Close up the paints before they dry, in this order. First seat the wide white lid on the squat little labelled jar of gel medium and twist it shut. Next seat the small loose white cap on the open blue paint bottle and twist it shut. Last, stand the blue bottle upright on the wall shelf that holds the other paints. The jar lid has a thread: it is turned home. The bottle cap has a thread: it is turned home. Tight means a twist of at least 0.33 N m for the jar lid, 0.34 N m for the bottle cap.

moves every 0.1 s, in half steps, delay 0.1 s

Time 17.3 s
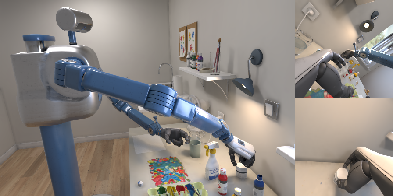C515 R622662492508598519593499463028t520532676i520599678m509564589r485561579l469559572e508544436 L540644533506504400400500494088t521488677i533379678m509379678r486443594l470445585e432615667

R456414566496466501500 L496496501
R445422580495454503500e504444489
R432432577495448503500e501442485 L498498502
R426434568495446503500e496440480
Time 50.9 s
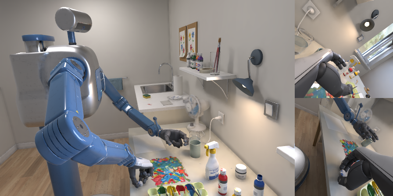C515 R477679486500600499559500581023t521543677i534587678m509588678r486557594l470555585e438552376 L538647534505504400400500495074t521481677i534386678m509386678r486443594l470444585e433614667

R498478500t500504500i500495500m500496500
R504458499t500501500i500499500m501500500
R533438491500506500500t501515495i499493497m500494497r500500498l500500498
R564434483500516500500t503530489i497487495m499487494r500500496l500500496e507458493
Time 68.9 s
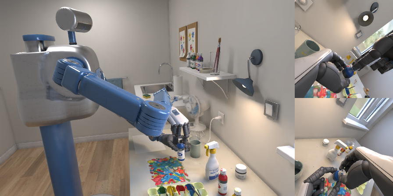C515 R540631514501600501558500419015t522547676i534582677m508585677r486561579l469559572e499563430 L540648516506504400400500494034t521459676i534404678m508403677r486439579l469441572e433621652

hold
Ri499500500
Rt500500499i499501500m500501500
Rt500497500i500504500m500504500
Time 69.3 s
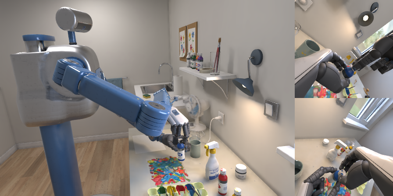C515 R540631514501600501558500419019t522545676i534584678m508587678r486561579l469559572e499563430 L540648516506504400400500494034t521459676i534404678m508403677r486439579l469441572e433621652

Rt500492500i500510500m500509500r500499502l500500503
Rt500491501i500514500m500511500r500497509l500499505
Rt500494500i500509500m501506500r500498506l501498505 Lt506464487i497522493
Ri500503500m501501500r500496506l501497507
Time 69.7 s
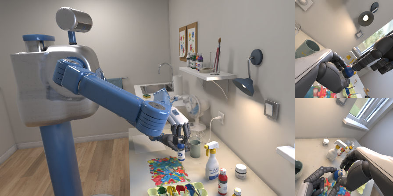C515 R540631514501600501558500419039t522537676i534597678m508597678r486559585l468558576e499563430 L540648516506504400400500494034t521459676i533404678m508403677r486439579l469441572e433621652

Ri500499500r500497505l501499504
hold
Ri500499500r500500503l500500502
Rr500501502
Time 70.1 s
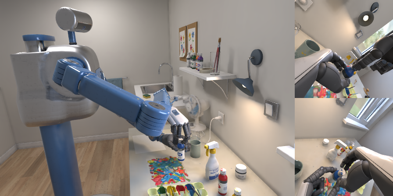C515 R540631514501600501558500418040t522536676i534597678m509597677r486555591l469557581e499563430 L540648516506504400400500494034t522459676i533404678m508403677r486439579l469441572e433621652

Rr500501502l500500502
R498498502500484502500r500501502l501499502
R496498503500446502500
R496496501500412502500e474446424
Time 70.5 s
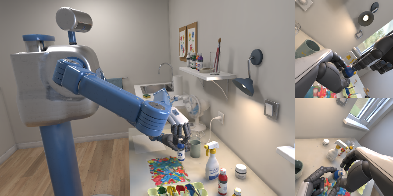C515 R540631515500600501564501423039t522536676i534597678m509597677r486557593l470556584e498561427 L540648516506503400400500494034t522459676i533404678m508403677r486439579l469441572e433621652

R495496497500396500500
R497496496502394500500e447440398
R497500496504396499500
R498498498504400499500e440446412
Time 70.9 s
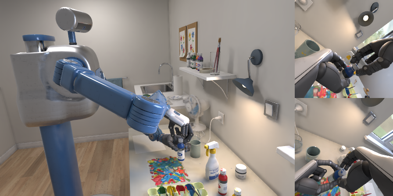C515 R540631514498600498599502485039t522536676i534597678m509597677r486557594l470556585e489549408 L540647516506504400400500494034t522459676i533404678m508403677r486439579l469441572e433622652

R498498498506406499500
R500496500506414499500
R498498498506424501500
R498498498504434501500e485462478
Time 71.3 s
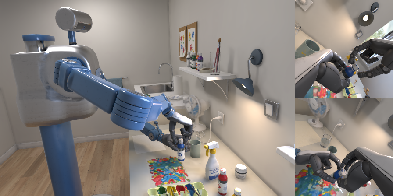C515 R540632514498600498588503548039t522536676i534597678m509597677r486557594l470556585e481540397 L540648516506504400400500494034t522459676i533404678m508403677r486439579l469441572e433621652

R500496500504442499500
R500496500504446499500 Lt504464487m500516495
R500498500504450501500e513456505
R500498500504454501500e521448512
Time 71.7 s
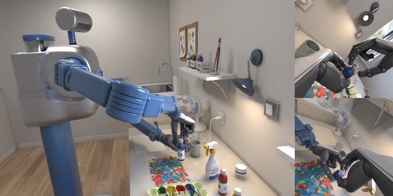C515 R540632514499600498561502580039t522536676i534597678m509597677r486557594l470556585e481532396 L540648516506504400400500494034t521459676i533404678m509403677r486439579l469441572e433621652

R500496500502456500500
R500498500500458500500
R500498500500456502500
R498498502500454502500e511536514
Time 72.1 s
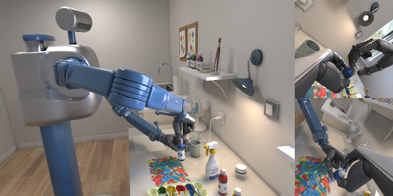C515 R540632514499600499533501594039t522536676i534597678m509597677r486557594l470556585e484526399 L540648516506504400400500494034t521459676i533404678m509403678r486439579l469441572e433621652

R498498502502452502500e504562511
R496500503502450502500e508572519
R498498502502454502500e511562522
R496500503500470502500
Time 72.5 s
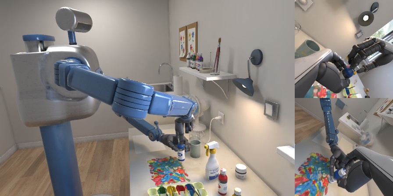C515 R540632514499600500498500600039t522536676i534597678m509597677r486557594l470556585e485538401 L540647516506504400400500494034t521459676i533404678m509403678r486439579l469441572e433621652

R496498503
hold
hold
hold
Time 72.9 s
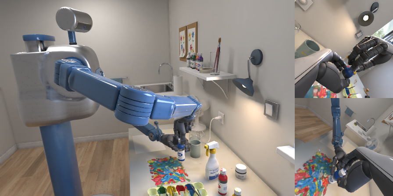C515 R540632514499600500489500599039t522536676i534597678m509597677r486557594l470555585e485540402 L540648516506504400400500494034t521459676i533404678m509403678r486439579l469441572e433621652

Rt500498500
R496500503500500498500t500502500i500497500m500497500
R496502503t500503500i500496500m500496500
R496502503500500498500i500496500m500496500
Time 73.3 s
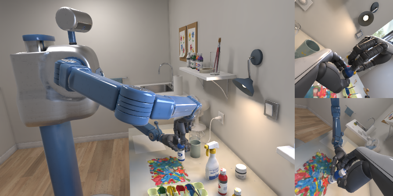C515 R540632514499600500490500599037t522536676i534595678m509595677r486557594l470555585e485540402 L540648516506504400400500494034t521459676i533404678m509403678r486439579l469441572e433621652

Rt500503500i500496500m500496500
R496498503i500496500m500496500
Rt499503500i500496500m500496500
Ri500496500m500496500
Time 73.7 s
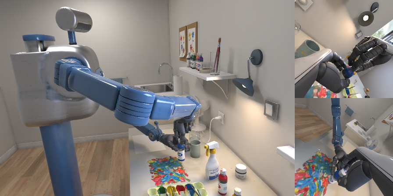C515 R540633514500600500490500599029t522540676i534590678m509590678r486557594l470555585e485540402 L540648516506504400400500494034t521459676i533404678m509403678r486439579l469441572e433621652

Rt500503500i500495500m500496500
Rt500503500i500495500m500496500
Rt500503500i500495500m500495500
Rt500503500i500499500m500501500
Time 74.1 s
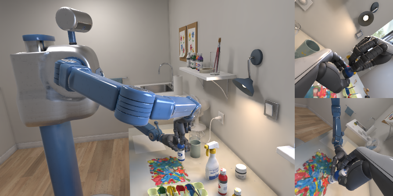C515 R540633514500600500490500599021t521543676i534584678m509585678r486557594l470555585e485540402 L540648516506504400400500494034t521459676i533404678m509403677r486439579l469441572e433621652

Rt501513497i499494498m499495498r500501498l500500499
Rt503527491i497487495m499488494r500500496l501500496
Rt504537485i496480492m499481491r500500496
Rr500500496l501501496
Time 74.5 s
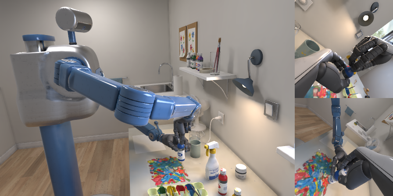C515 R540633514500600500490500599016t521546676i534583678m509584677r486557591l470556582e485540402 L540647516506504400400500494034t521459676i533404678m509403678r486439579l469441572e433621652

Rt504536486i496479492m499480491r500500496l501501496
R498496500498504500500r499500496
R498496500498522498500r499501496l500501497
R498498500500540498500t504537485i496480492m498481491r500501496l500501497e489480484
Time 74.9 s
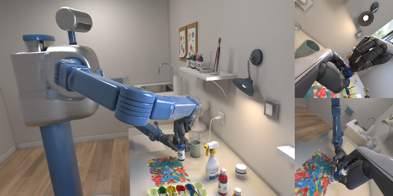C515 R540633514500600499492500600016t521546676i534583678m509584677r486557586l470557578e485539401 L540648516506504400400500494034t521459676i533404678m509403678r486439579l469441572e433621652

R496496501500550498500
R496496499500552498500r500501497l500501497
R494496501502552498500e478508482
R494498501502552498500r499502498l500501498e472532481
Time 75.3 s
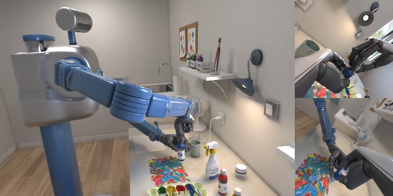C515 R540633514500600499526501596015t521547676i534583678m508583677r486558582l469558574e481536397 L540647516506504400400500494034t521459676i533404678m509403678r486439579l469441572e433621652

R494498501500552498500e470548484
R496498501500552498500
R496498503500554498500r500502499l500501499
R495498503500556498500
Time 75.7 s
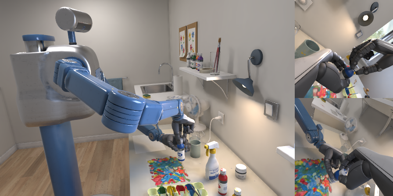C515 R540633514500600500559500580015t521547676i534583678m508583677r486560580l469559573e476544394 L540647516506504400400500494034t521459676i533404678m509403678r486439579l469441572e433621652

R495498503500558498500
R495498503500564498500
R495496503498572498500e518544531
R495496503498574498500
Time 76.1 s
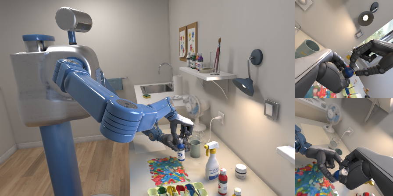C515 R540633514500600501588500548015t521547676i534583678m508583677r486561580l469560572e475552397 L540647516506504400400500494034t521459676i533404678m509403678r486439579l469441572e433621652

R495496505498568498500
R493498505498554500500
R495498503496538501500e527524535
R495498503496528501500
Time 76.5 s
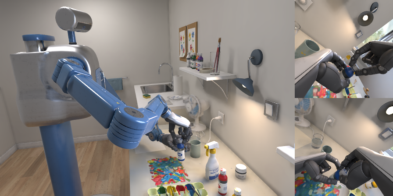C515 R540633514501600501600499506015t517547675i534582678m508584678r486561580l469560572e480560404 L540647516506504400400500494034t521459676i533404678m509403678r486439579l469441572e433621652

R495498503496526501500t510536485
R494498501498526500500
R495498503498526502500 Lt506464488i498523493m499517494
R495496503498526502500t512536486m499479490e522512530
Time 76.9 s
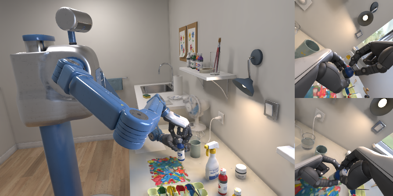C515 R540633514502600501599499488014t516547675i534581677m508585678r486561580l469560572e483563408 L540647516506504400400500494034t521459676i533404678m509403678r486439579l469441572e434621652

R495496503498526502500
R495498503498526500500t514536486
R495498503498528502500
R495498503498528502500
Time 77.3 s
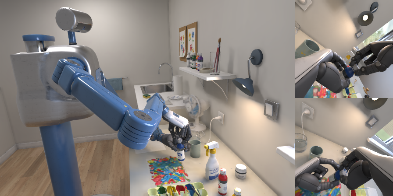C515 R540633515502600500596499471014t515547675i534580677m507585678r486561580l469560572e486566413 L540647516505504400400500495034t521460676i534405678m509404678r486439579l469441572e434621652

R494498501498526502500t516536485m500478489
R495498503498522500500
R494498501498516500500
R495498503498512502500 Lt507463487i496521493
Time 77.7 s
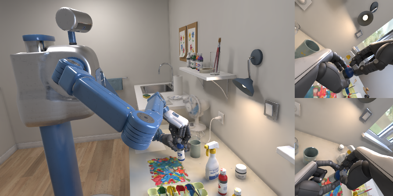C515 R540633515502600500590499457014t515547675i534579677m508586678r486561580l469560572e487569418 L540647516505504400400500495034t520460676i534405678m509404678r486439579l469441572e434621653

R494496501498512502500t517536485m500477489
R495496503498512502500
R494498501500510502500
R495498503500510502500t518536485m498475488e509500513
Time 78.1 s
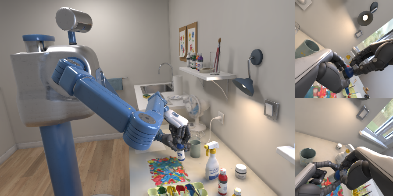C515 R540633515501600499587499451014t515548675i534579677m510587678r486561580l469560572e488571420 L540647516505504400400500495034t520460676i533405678m509404678r486439579l469441572e434621653

R494496501500512502500
R495496503498512500500t519536485
R495498503498510502500
R495498503500510502500t520537485 Lt509463487
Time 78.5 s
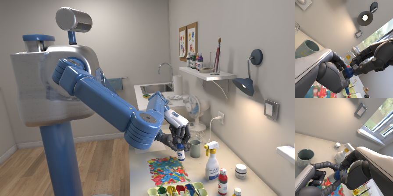C515 R540633515501600499584498446014t515548675i534579677m512587678r486561580l469560572e489571422 L540647516505504400400500495034t520460676i533405678m509404678r486439579l469441572e434620653

R498496500500498500500 L498496500500500500500
hold
Rt520537484m496474487
hold
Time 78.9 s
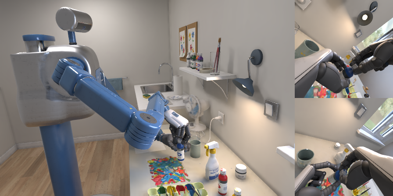C515 R540633515501600499585498447014t517547675i534579677m512587678r486561580l469560572e489571421 L539647516504504400400500496034t521459676i533405678m509404678r486439579l469441572e436620653

hold
Rt511520494i497492497m497487494
Rt499500500i500499500m499500500
Ri500501500
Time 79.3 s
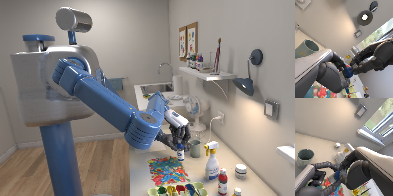C515 R540633515501600499585499447015t517547675i534580677m511587678r486561580l469560572e489571421 L539647516504504400400500496034t521459676i533405678m509404678r486439579l469441572e436620653

Rt501499500m501500500
Rt501499500i500501500
Ri500501500m501499499
Rt501495500i500505500m500503499r500500501l500500501
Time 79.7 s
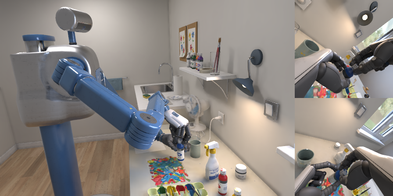C515 R540633515501600499584499446019t517545676i535581677m512590679r486561580l469560572e489571421 L540647516505504400400500495034t522460676i533405678m509404678r486439579l469441572e435620653

Rt502492501i500513500m499506499r500500504l500499502
Rt503490501i501519500m497509499r500499506l501497507
Rt503490501i499521500m497511499r500495507l501497508 Lt505463487
R498498500i498510500m498506500r500497508l501499504
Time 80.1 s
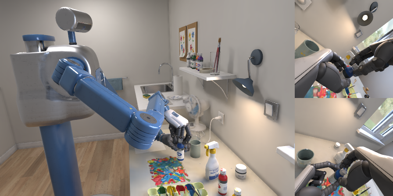C515 R540633515501600499584499446040t519536676i536597677m510598678r486560585l469557577e489571421 L540647516505504400400500495034t524460676i533404678m508405678r486439579l469441572e435620653

Ri498501500r500499506l500500502
Ri499496501r500501504l501500502
Rm500499500r500500503l500500502
Rl500500502 Lt503463487
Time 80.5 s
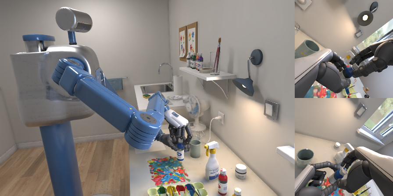C515 R540633514501600499584499446050t521531677i533602678m509602678r486558592l469557581e489571421 L540647516505504400400500495034t523460676i533404678m508405678r486439579l469441572e434620653

Rl500500502
hold
Rl501499501
R498486500l501499501
